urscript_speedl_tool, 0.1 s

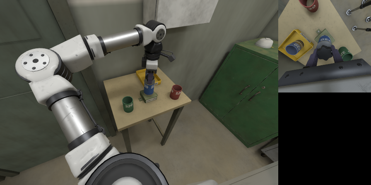R 57 353 439, -1 100 1, -9 1 -100, 42. Camera 499, 0 72 69, 100 0 0

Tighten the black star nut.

speedl(in_tool([0.000, 0.000, 0.000, 0.01, 0.01, 1.30]), a=5)
rq_move(181)
